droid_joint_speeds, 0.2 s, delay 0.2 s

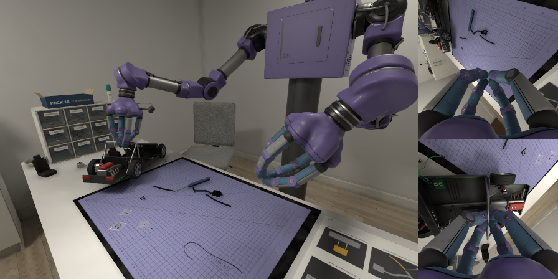R joints 40 22 63 60 -109 38, 745 -460 147, 28 8 -96, 94 -23 25, 0, tips 0 -9 179, 8 -2 179, -1 7 180, -9 1 180. L joints 27 4 83 82 -115 19, 679 119 167, 20 -64 -74, -84 28 -47, 9, tips 0 14 179, 13 0 179, 0 -14 179, -14 0 179. Camera 1080 288 390, -72 -62 -31, -65 76 -3

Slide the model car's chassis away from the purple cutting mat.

[0.12, 0.03, -0.23, -0.25, 0.25, 0.27, 1.00, 0.000, 0.000, 0.000, 0.000, 0.000, 0.000, 0.000, 0.000, 0.000, 0.000, 0.000, 0.000, 0.00, 0.00, 0.01, 0.00, 0.00, 0.00, 0.96, 0.000, 0.000, 0.000, 0.000, 0.000, 0.000, 0.000, 0.000, 0.000, 0.000, 0.000, 0.000]
